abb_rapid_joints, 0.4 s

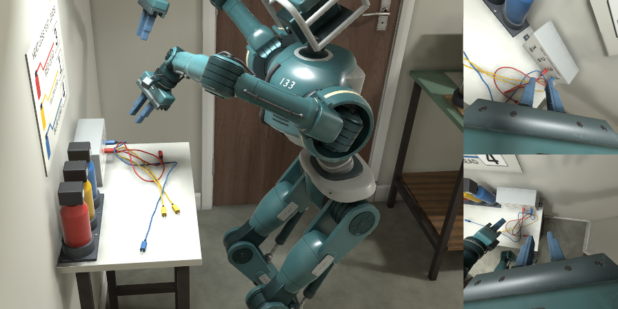R joints 145 67 -109 103 -73 96 -154, 431 -341 360, 38 7 -92, 17 -98 0, 27. L joints 116 -10 -107 84 -98 66 -51, 483 -156 188, 57 -13 -81, 37 -84 40, 22. Torso joints 330. Base. Camera 645 1280 966, -25 -81 -53, -96 28 3
T_ROB_R: MoveAbsJ [144.5,67.4,-108.9,103.3,-72.7,95.7,-154.1], vmax, fine, tool0;
T_ROB_R: g_MoveTo 26.7;
T_ROB_L: MoveAbsJ [116.4,-9.5,-107.2,84.4,-98.5,66.1,-51.0], vmax, fine, tool0;
T_ROB_L: g_MoveTo 21.7;
Set_torso [329.8];
Set_base [0.0,0.0,0.0];

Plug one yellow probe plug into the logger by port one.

T_ROB_L: MoveAbsJ [120.9,-6.8,-106.9,88.5,-89.7,79.9,-41.5], vmax, fine, tool0;
Set_base [0.1,-0.1,0.0];
